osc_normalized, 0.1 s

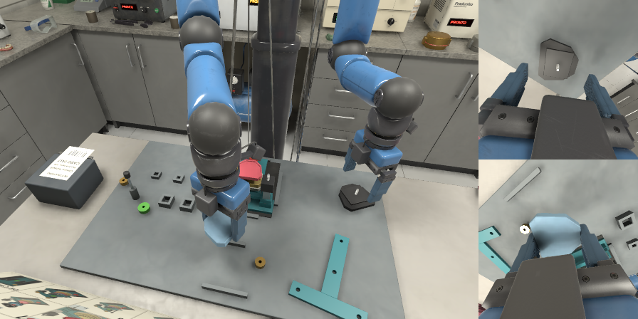R 611 -8 983, 3 2 -100, -41 -91 -3, 64. L 408 277 954, 0 0 -100, -88 -47 0, 92. Base. Camera 908 92 1445, -71 -16 -68, -21 98 -1

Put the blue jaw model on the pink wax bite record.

[-0.114, 0.016, 0.079, 0.016, -0.003, -0.133, -0.16, -0.002, -0.001, -0.015, 0.000, 0.000, 0.000, -0.96, 0.000, 0.000, 0.000]
